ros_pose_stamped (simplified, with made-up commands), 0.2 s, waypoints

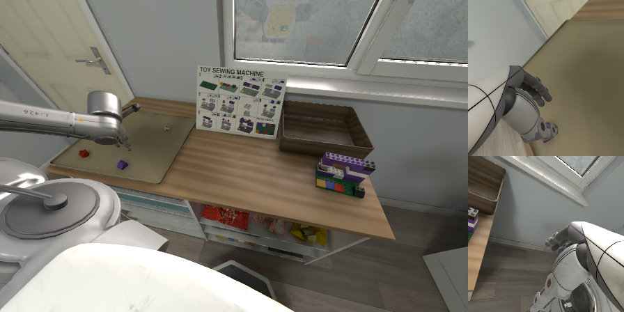R 469 -467 246, -1 0 -100, 97 -26 -1, 104, tips 9 -10 133, 25 112 135, 7 113 135, -11 113 131. L 367 634 85, -1 -1 -100, -6 -100 2, 41, tips 14 -22 134, 26 -79 135, 7 -80 135, -11 -43 71. Base. Head 24 48. Camera 134 34 533, 61 27 -75, 41 -91 0
right_pose: {position: {x: 0.4694, y: -0.4673, z: 0.2459}, orientation: {x: -0.793, y: -0.610, z: 0.004, w: 0.001}}
right_gripper: {position: 0.1037}
right_thumb: {thumb_x: 0.0088, thumb_y: -0.0100, thumb_z: 0.1331}
right_index: {index_x: 0.0249, index_y: 0.1123, index_z: 0.1349}
right_middle: {middle_x: 0.0065, middle_y: 0.1127, middle_z: 0.1353}
right_ring: {ring_x: -0.0114, ring_y: 0.1131, ring_z: 0.1313}
left_pose: {position: {x: 0.3672, y: 0.6341, z: 0.0854}, orientation: {x: 1.000, y: -0.028, z: -0.005, w: 0.007}}
left_gripper: {position: 0.0414}
left_thumb: {thumb_x: 0.0139, thumb_y: -0.0220, thumb_z: 0.1343}
left_index: {index_x: 0.0258, index_y: -0.0793, index_z: 0.1350}
left_middle: {middle_x: 0.0069, middle_y: -0.0797, middle_z: 0.1353}
left_ring: {ring_x: -0.0108, ring_y: -0.0433, ring_z: 0.0714}
base: {forward: 0.0000, left: 0.0000, turn_left: 0.000}
head: {pan: 0.418, tilt: 0.837}

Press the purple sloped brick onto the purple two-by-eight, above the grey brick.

right_pose: {position: {x: 0.4616, y: -0.4685, z: 0.2494}, orientation: {x: -0.793, y: -0.610, z: 0.000, w: -0.002}}
left_pose: {position: {x: 0.3602, y: 0.6332, z: 0.0891}, orientation: {x: 1.000, y: -0.028, z: -0.001, w: 0.007}}
left_gripper: {position: 0.0411}
left_thumb: {thumb_x: 0.0141, thumb_y: -0.0220, thumb_z: 0.1343}
left_index: {index_x: 0.0258, index_y: -0.0794, index_z: 0.1350}
left_middle: {middle_x: 0.0069, middle_y: -0.0799, middle_z: 0.1354}
left_ring: {ring_x: -0.0108, ring_y: -0.0432, ring_z: 0.0715}
base: {forward: -0.0360, left: -0.0081, turn_left: -0.002}
